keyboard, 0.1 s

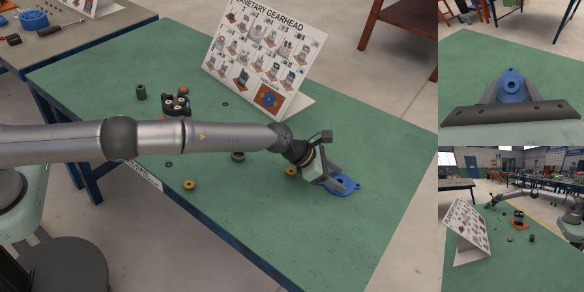R 339 662 548, 82 56 -9, -11 0 -99, 56. Base. Camera 1509, 2 71 71, 100 -3 0

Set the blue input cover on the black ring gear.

-
